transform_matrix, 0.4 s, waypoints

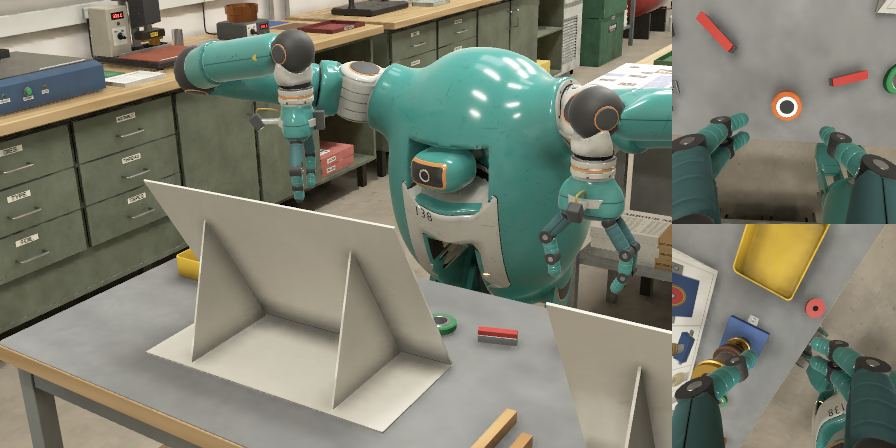R 357 -171 165, 1 1 -100, -87 -50 -1, 59, tips 0 -39 145, 12 37 147, -12 37 147. L 370 347 114, 0 0 -100, 0 -100 0, 78, tips 0 48 145, 12 -47 147, -12 -47 147. Base. Camera 1498 726 637, -76 -55 -35, -57 82 -5
right matrix: 0.499 -0.867 0.006 0.357 -0.867 -0.499 0.006 -0.171 -0.002 -0.008 -1.000 0.165; gripper: 0.059; thumb: 0.000 -0.039 0.145; index: 0.012 0.037 0.147; middle: -0.012 0.037 0.147
left matrix: 1.000 0.000 0.000 0.370 0.000 -1.000 0.000 0.347 0.000 0.000 -1.000 0.114; gripper: 0.078; thumb: 0.000 0.048 0.145; index: 0.012 -0.047 0.147; middle: -0.012 -0.047 0.147
base: 0.000 0.000 0.000

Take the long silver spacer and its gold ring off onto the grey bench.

right matrix: -0.096 -0.995 -0.023 0.372 -0.995 0.096 0.011 -0.150 -0.008 0.024 -1.000 0.194; gripper: 0.074; thumb: 0.000 -0.046 0.145; index: 0.012 0.045 0.147; middle: -0.012 0.045 0.147
left index: 0.012 -0.046 0.147; middle: -0.012 -0.046 0.147
